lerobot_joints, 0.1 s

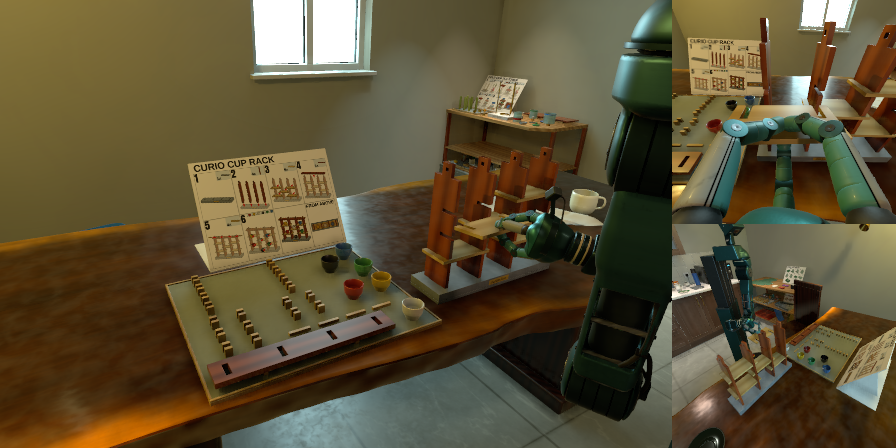R joints 105 5 107 103 -93 50, 209 -421 229, 73 -67 -14, -65 -60 -46, 2, tips 0 -6 148, 6 3 148, -13 8 151. Torso joints 647. Base. Camera 250 531 605, 30 -87 -39, -94 -34 2
{"j1.pos": 105.4, "j2.pos": 4.8, "j3.pos": 106.8, "j4.pos": 103.1, "j5.pos": -93.3, "j6.pos": 49.7, "grip.pos": 1, "thumb_x.pos": 0.0, "thumb_y.pos": -6.0, "thumb_z.pos": 148.4, "index_x.pos": 5.8, "index_y.pos": 3.4, "index_z.pos": 148.4, "middle_x.pos": -13.1, "middle_y.pos": 7.6, "middle_z.pos": 151.5, "t1.pos": 647.3, "forward.pos": 0.0, "left.pos": 0.0, "turn_left.pos": 0.0}

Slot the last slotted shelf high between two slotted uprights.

{"j1.pos": 104.7, "j2.pos": 6.8, "j3.pos": 99.8, "j4.pos": 106.6, "j5.pos": -91.9, "j6.pos": 42.2, "grip.pos": 18, "thumb_x.pos": 0.0, "thumb_y.pos": 14.3, "thumb_z.pos": 134.1, "index_x.pos": -21.8, "index_y.pos": -12.4, "index_z.pos": 123.4, "middle_x.pos": 21.9, "middle_y.pos": -12.5, "middle_z.pos": 121.5, "t1.pos": 647.3, "forward.pos": 0.0, "left.pos": 0.0, "turn_left.pos": 0.0}
